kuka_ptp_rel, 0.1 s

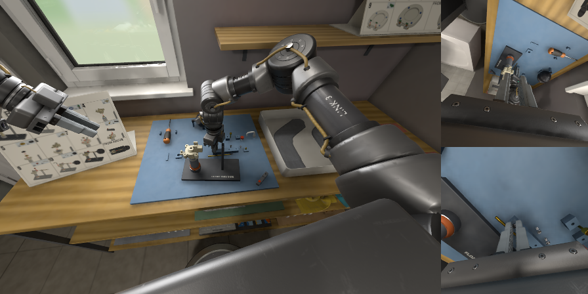R joints 102 9 -124 87 -59 13 -63, 560 -119 861, 0 0 -100, 77 -64 0, 7. L joints 121 51 -103 105 -62 39 69, 505 233 1127, 0 -56 -83, 100 0 0, 18. Torso joints 708. Base. Head -16 50. Camera 125 -21 1400, 62 -18 -76, -28 -96 0

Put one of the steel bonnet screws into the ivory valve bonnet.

R: PTP_REL {A1 1.17, A2 0.27, A3 0.58, A4 0.91, A5 -0.70, A6 0.61, A7 0.45}
R: GRIP(0.5)
L: PTP_REL {A1 0.02, A2 0.07, A3 0.03, A4 0.11, A5 0.01, A6 -0.03, A7 0.05}
